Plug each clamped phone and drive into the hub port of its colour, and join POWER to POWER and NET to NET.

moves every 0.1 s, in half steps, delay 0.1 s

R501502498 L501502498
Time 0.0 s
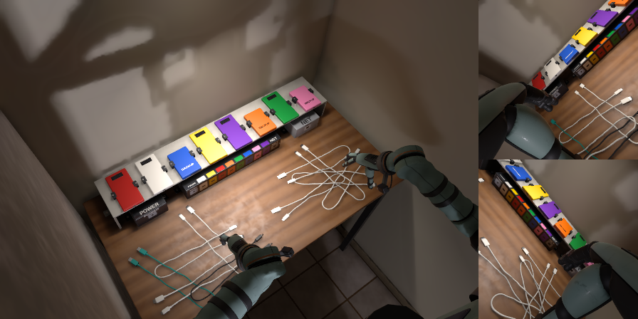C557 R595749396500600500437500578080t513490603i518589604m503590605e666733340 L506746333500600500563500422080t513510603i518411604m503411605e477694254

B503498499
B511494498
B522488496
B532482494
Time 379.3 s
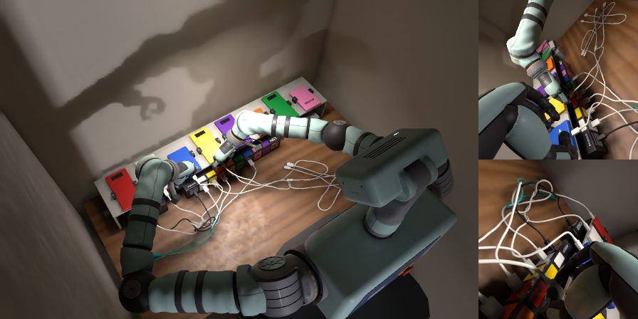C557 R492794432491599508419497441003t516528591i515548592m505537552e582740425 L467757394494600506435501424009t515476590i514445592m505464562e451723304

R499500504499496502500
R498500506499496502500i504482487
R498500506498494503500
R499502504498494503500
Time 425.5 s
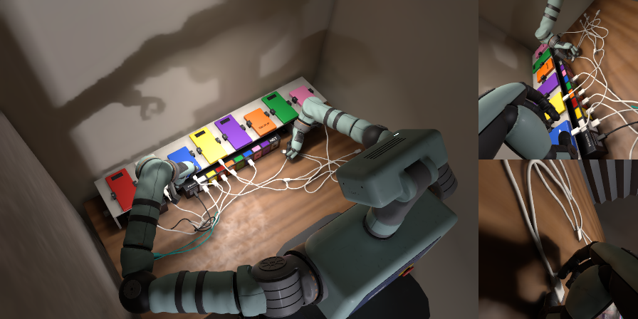C557 R555818462455589505487499401012t514522591i514557591m505537563e617752431 L467757394494600506435501424009t515476590i514445592m505464562e451723304

R502512501i500501501
hold
hold
Rt501502500i500501501
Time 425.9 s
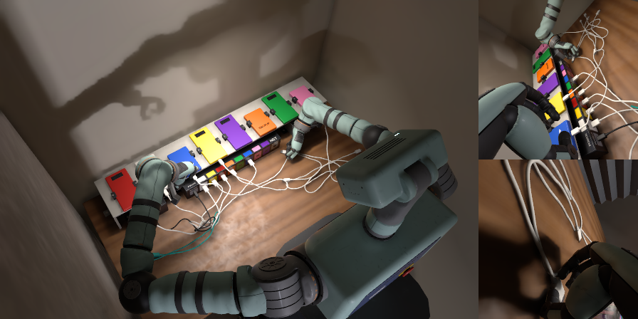C557 R555818462455589505487499401007t514527591i514557591m505537563e617753431 L467757394494600506435501424009t515476590i514445592m505464562e451723304

hold
Ri500501501
Rt500501500
Rt500501500
hold
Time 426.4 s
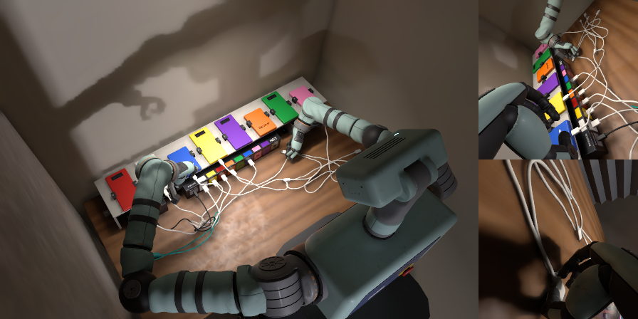C557 R555818462455589505487499401006t514528590i514558590m505537563e617752432 L467757394494600506435501424009t515476590i514445592m505464562e451723304

Rt500497500i499501501
Rt500500499i500498501m500500499
Rt501504497i501494499m500500497
Rt502510495i502490497
Rt502510495i502489497m500500497
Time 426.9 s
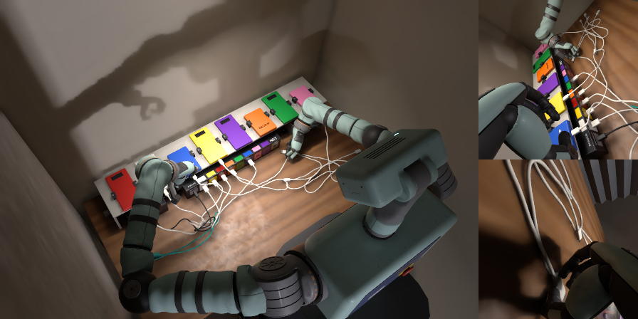C557 R555818462455589505487499401006t514528589i514557590m505537562e617753431 L467757394494600506435501424009t515476590i514445592m505464562e451723304

Rm500500497
R503508502
R503500502m500500497
R503492502t501509496i502489497
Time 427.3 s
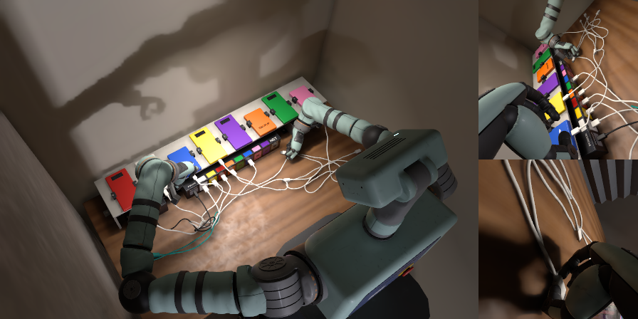C557 R554818461455589505487499401003t515531589i515556590m505537558e617753431 L467757394494600506435501424009t515476590i514445592m505464562e451723304

R502480501i502489496m500500497
R501470498t501511494i502489495
R502480497t501511494i502489495m500500498
Rm500501498
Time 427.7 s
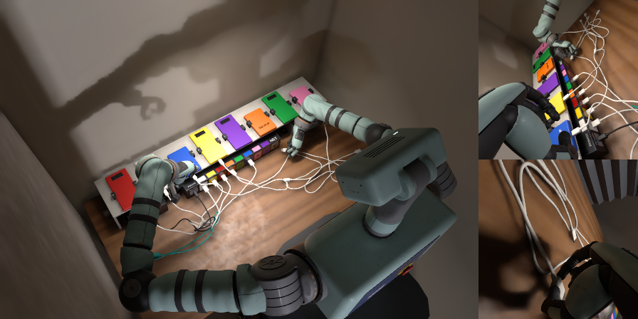C557 R555814462456589506487500401003t515530590i515555591m505537555e620752432 L467757394494600506435501424009t515476590i514445592m505464562e451723304

R501500498
hold
hold
hold
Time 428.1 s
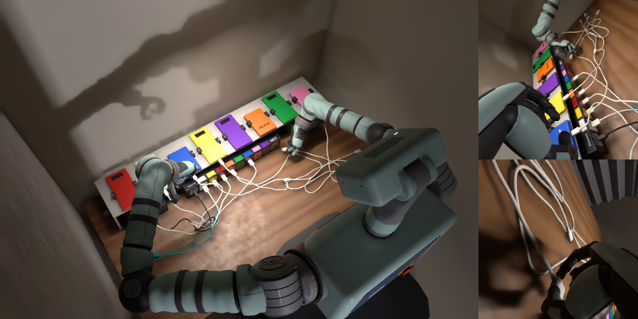C557 R555813462456589506487500401003t515530590i516554591m505538553e621752432 L467757394494600506435501424009t515476590i514445592m505464562e451723304

hold
hold
R504486491500506500500
R509470477500512500500
R501456452500526500500e584498494
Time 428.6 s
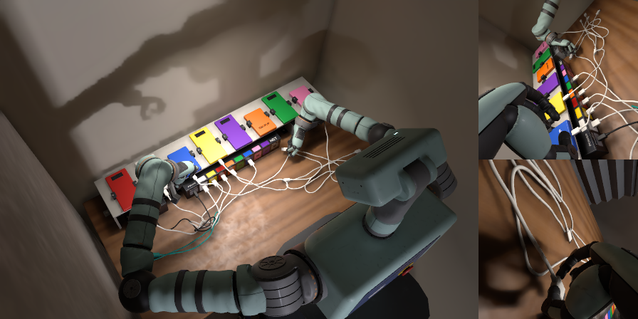C557 R555812461456589507485500401003t515530590i516554591m505538553e624752432 L467758394494600506435501424009t515476590i514445592m505464562e451723304

R487450431501540503500
R462466421501548503500
R436488423499552502500
R425500425498554503500
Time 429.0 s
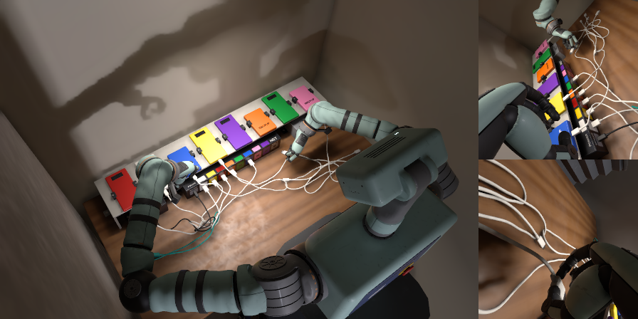C557 R552803448460589520459502409003t515530590i516554591m505538553e640753430 L467757394494600506435501424009t515476590i514445592m505464562e451723303

R424506431499554504500
R431524460502550504500
R439540490502544504500e452550460
R458540508501528503500
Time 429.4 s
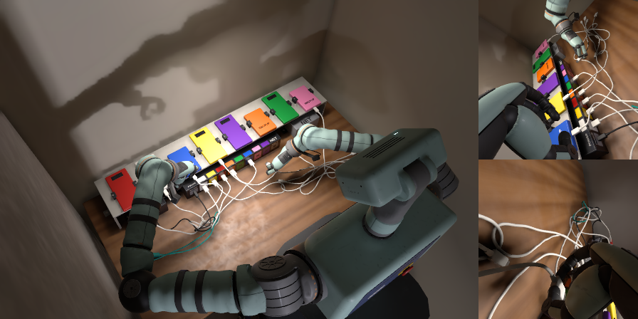C557 R536805436469589535426501432003t515530590i516554591m505538553e636760424 L467757394494600506435501424009t515476590i514445592m505464562e451723304

R479530513502514501500
R493518507502506501500
hold
hold
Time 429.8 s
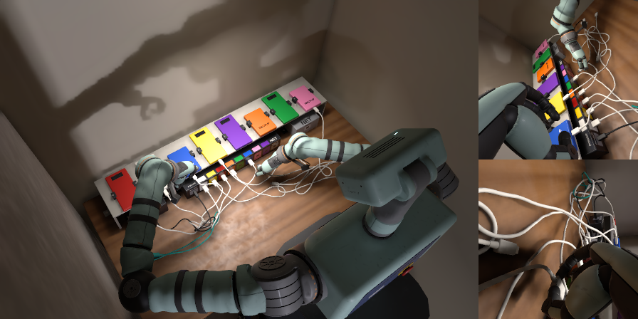C557 R530811438473588539417500444003t515530590i516554591m505538553e630765420 L467758394494600506435501424009t515476590i514445592m505464562e451723304

hold
R500502500
hold
hold
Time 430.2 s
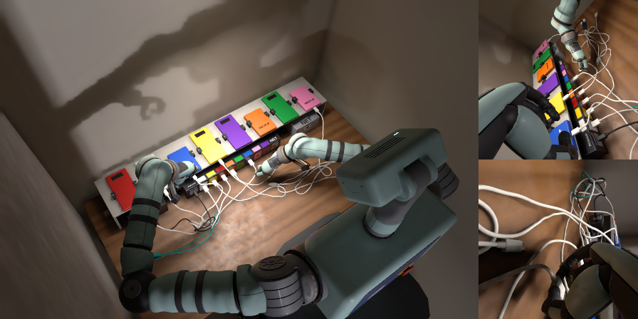C557 R530811438473588539417500444003t515530590i516554591m505538553e630766420 L467757394494600506435501424009t515476590i514445592m505464562e451723304

hold
hold
R508502517497500501500
R512502535495500504500
R510502538494498505500
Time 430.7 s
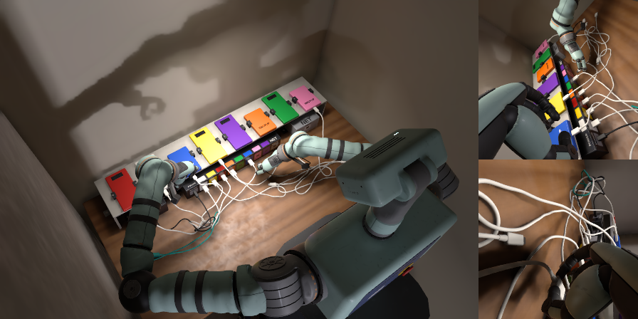C557 R530811441473588538418499443003t515530590i516554591m505538553e630765421 L467757394494600506435501424009t515476590i514445592m505464562e451723304

R505500532495498504500
R500500522t502512494i500489495
R498502511499500502500
R498500503499500502500
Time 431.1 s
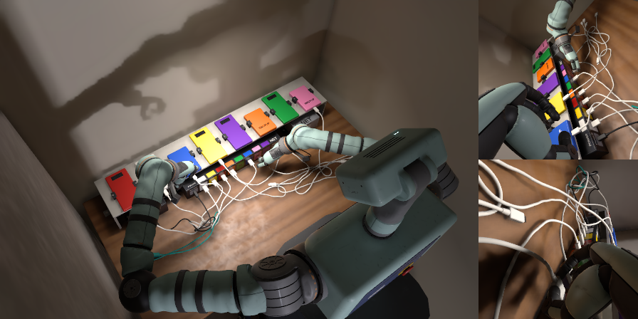C557 R531811447470589535418495443003t515530590i515554591m505538553e629762423 L467757394494600506435501424009t515476590i514445592m505464562e451723304

R500500500
hold
hold
hold
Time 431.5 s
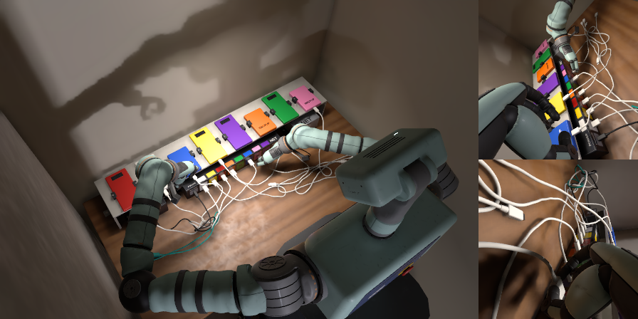C557 R531811447470589534418494443003t516530590i515554591m505538553e629762423 L467757394494600506435501424009t515476590i514445592m505464562e451723304

hold
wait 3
R497500498
R492500497
R493500500
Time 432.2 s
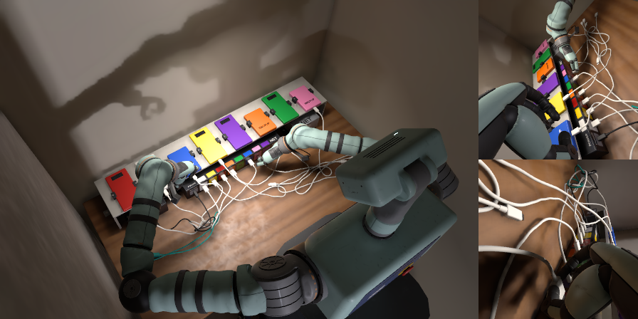C557 R530811447470589534418494443003t516530590i515554591m505538553e629762423 L467757394494600506435501424009t515476590i514445592m505464562e451723304

R495500504
R497502505
hold
R499500504
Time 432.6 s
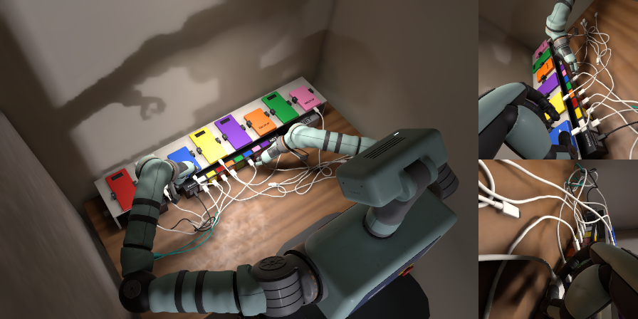C557 R529811447470589534418494443003t517530590i515554591m505538553e627762424 L467757394494600506435501424009t515476590i514445592m505464562e451723304

hold
R499502504
R498502503
hold
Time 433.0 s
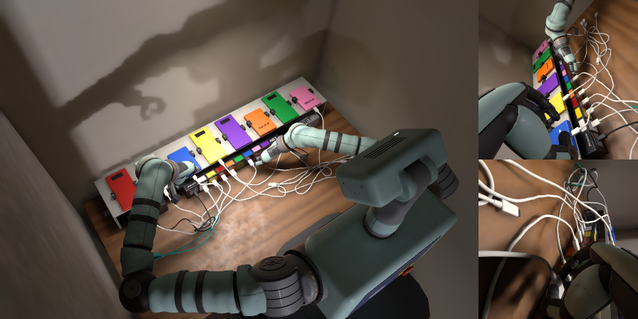C557 R529811448470589534418494443003t517530590i515554591m505538553e627762424 L467757394494600506435501424009t515476590i514445592m505464562e451723304

hold
hold
hold
hold
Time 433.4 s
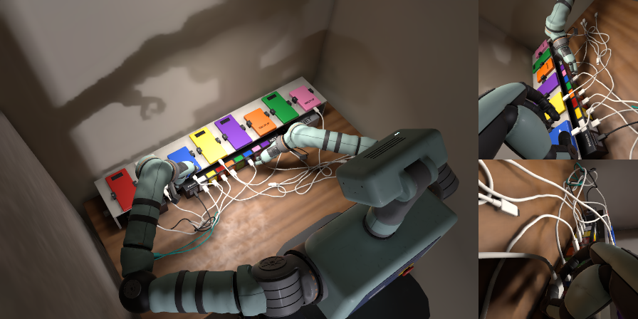C557 R529811448470589534418494442003t517530590i515554591m505538553e627762424 L467757394494600506435501424009t515476590i514445592m505464562e451723304

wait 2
R504502498t498512494
R506502495500500500500
R508502496504490498500
R509500497508482496500
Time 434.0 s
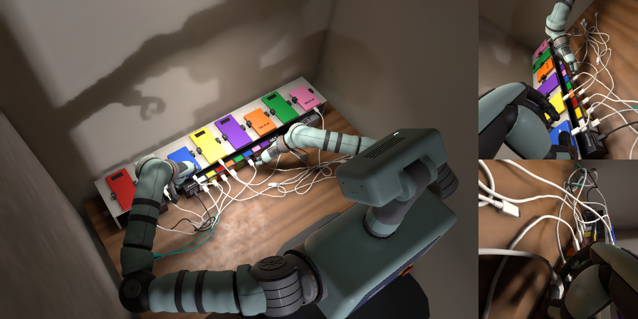C557 R529811448470589534418494442003t515530590i515555591m505538553e627762424 L467758394494600506435501424009t515476590i514445592m505464562e451723304

hold
hold
R500502500500498500500
hold
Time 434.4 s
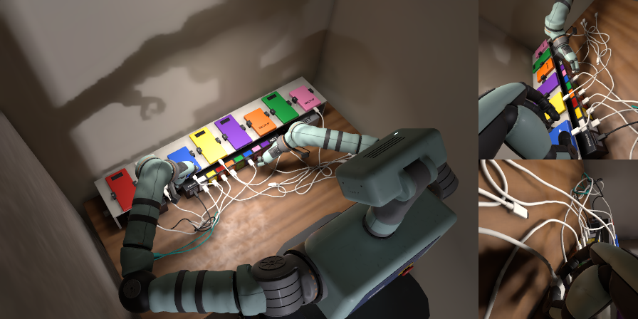C557 R530811447469588535423498436003t514530590i514555591m505538553e627761425 L467757394494600506435501424009t515476590i514445592m505464562e451723304

R501500498
hold
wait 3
R504502498
R506502499
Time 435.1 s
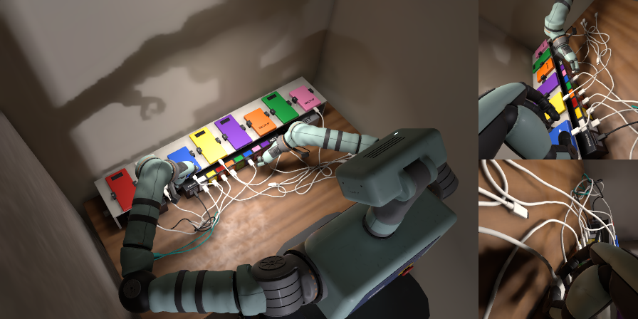C557 R530811447468588535424498435003t514530590i514555591m505538553e627761425 L467757394494600506435501424009t515476590i514445592m505464562e451723304

R504502501
R501502503
R499502504
R498502503
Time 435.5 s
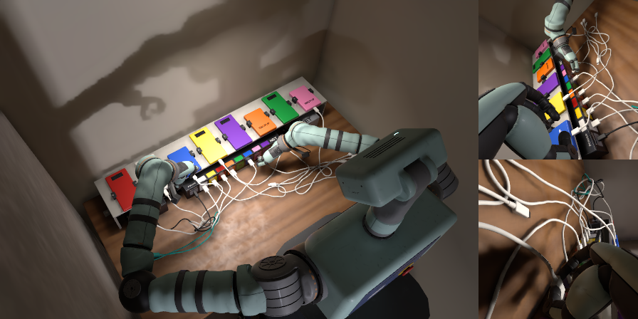C557 R530811448468588535424498435003t514530590i514555591m505538553e628761425 L467757394494600506435501424009t515476590i514445592m505464562e451723304

R498500503
R498500503
hold
R501502503
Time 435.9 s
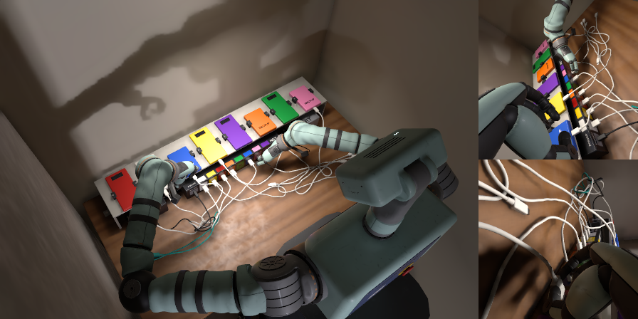C557 R530811449468588534424498435003t514530590i514555591m505538553e627761425 L467757394494600506435501424009t515476590i514445592m505464562e451723304

R499502504
hold
R499502502
R499502502
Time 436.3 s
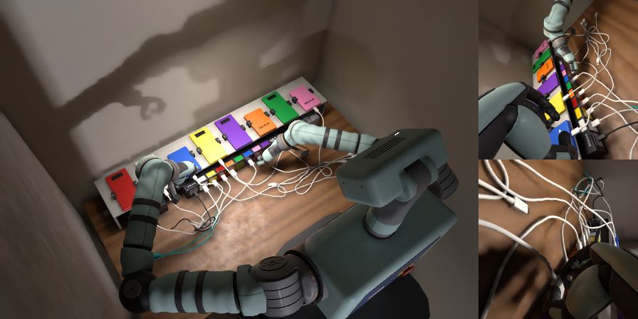C557 R530811449468588535424498435003t514530590i515555591m505538553e626760425 L467757394494600506435501424009t515476590i514445592m505464562e451723304

hold
hold
hold
hold
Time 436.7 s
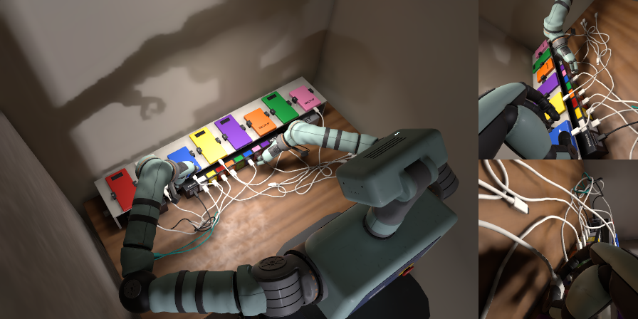C557 R530811449468588535424498435003t514530590i515555591m505538553e626760425 L467757394494600506435501424009t515476590i514445592m505464562e451723304

R501502503
R499502504500498500500t503517489i504482489
R498502506500496500500t504523483i505477484
R498502506500496500500i505477483
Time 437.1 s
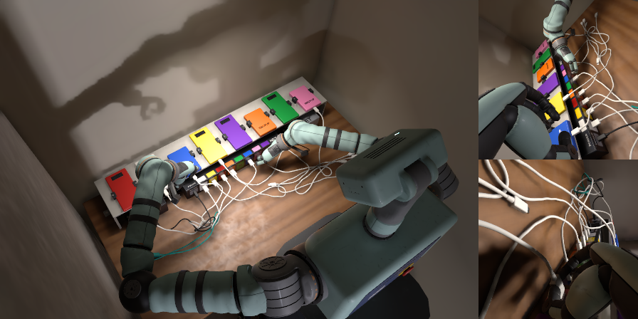C557 R530811449468588534425498434003t515530590i515555591m505538553e626760425 L467757394494600506435501424009t515476590i514445592m505464562e451723304

R500504507500496500500t504524482i506476483
R499504509500496500500i505476483
R499502509500496500500
R498500511500496500500
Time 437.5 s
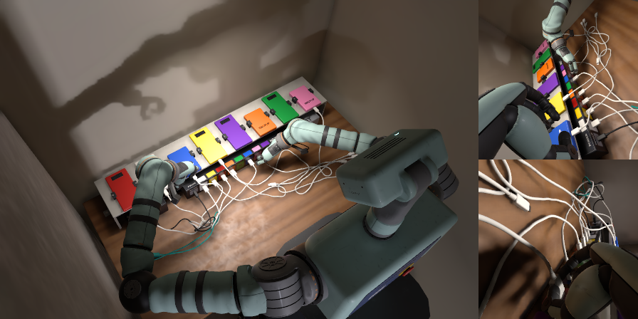C557 R529811450466588533427498432003t516530590i515555591m505538553e625760426 L467757394494600506435501424009t515476590i514445592m505464562e451723304

R496500509
R493502510
R494504513
R496506509
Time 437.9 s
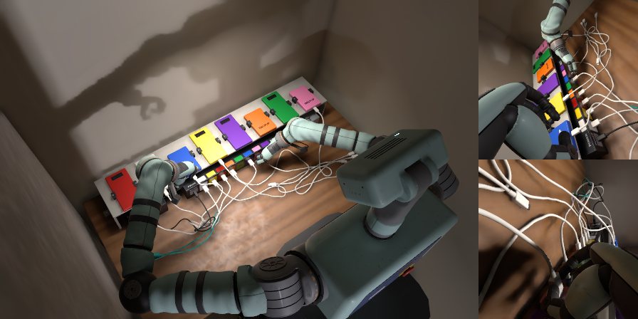C557 R529811451466588532428498430003t517531590i515555591m505538553e624759426 L467757394494600506435501424009t515476590i514445592m505464562e451723304

R499504509
R500502510
hold
hold
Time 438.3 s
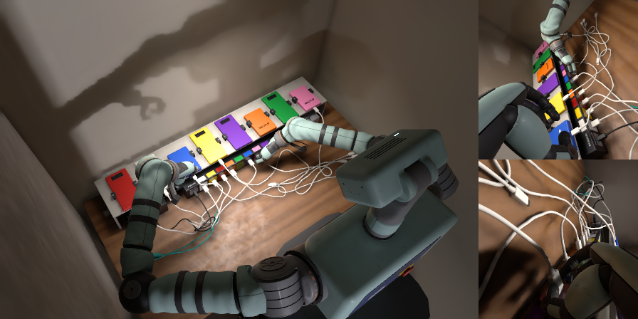C557 R528811451466588532428498430003t517531590i515555592m505538553e623759426 L467757394494600506435501424009t515476590i514445592m505464562e451723304

hold
hold
R503502507
hold
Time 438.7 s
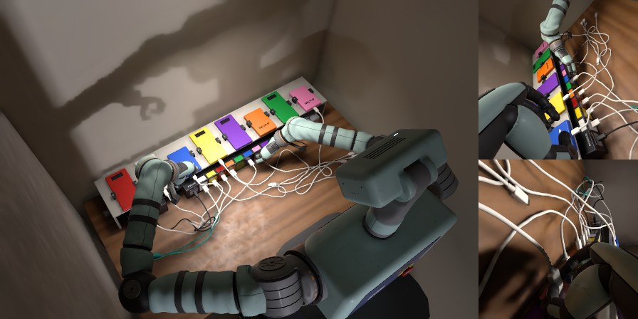C557 R528811452466588532428498430003t517531590i515555592m505538553e623759426 L467757394494600506435501424009t515476590i514445592m505464562e451723304

hold
hold
hold
hold
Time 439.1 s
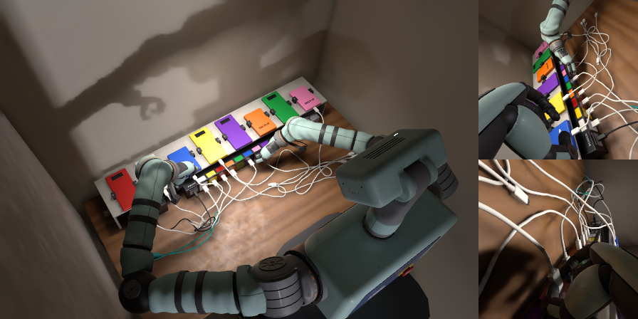C557 R528811452466588532428498430003t517531590i515555592m505538553e623759426 L467757394494600506435501424009t515476590i514445592m505464562e451723304

Rt500523483i505475482
hold
Rt500519487i504479486
R502502504t500508496i501491496
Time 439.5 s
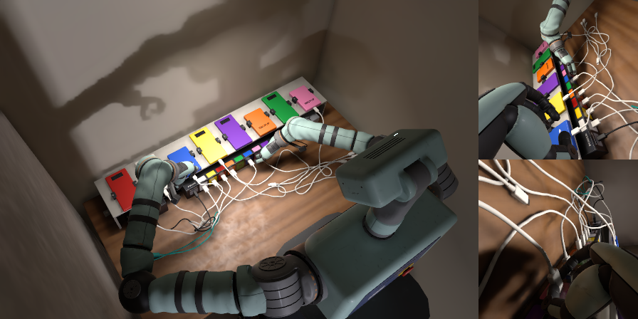C557 R528811452466588532428498430003t516531590i515555592m505538553e623759426 L467757394494600506435501424009t515476590i514445592m505464562e451723304

Rt501500500i499500500
R502502501t501499500i500501500
Rt501497500i500502500
R505502489502508497500
R510502475503518495500i500501500
